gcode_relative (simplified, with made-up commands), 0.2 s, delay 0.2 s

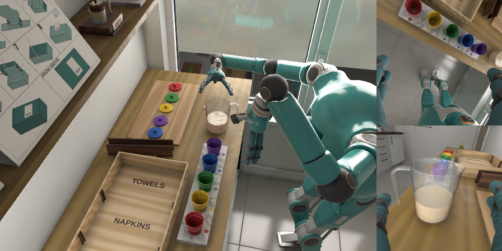R 494 -369 136, 10 99 -14, 98 -8 16, 126, tips 0 -75 145, 12 74 147, -12 74 147. L 471 247 411, 21 -20 -96, 16 -96 23, 126, tips 0 75 145, 12 -74 147, -12 -74 147. Base. Camera 646 1005 1170, 0 -74 -67, -100 3 -3

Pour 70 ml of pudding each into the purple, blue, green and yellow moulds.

T1 G91 G1 X-0.3 Y-0.2 Z-6.8 A0.1 B2.1 C1.2 S126.1
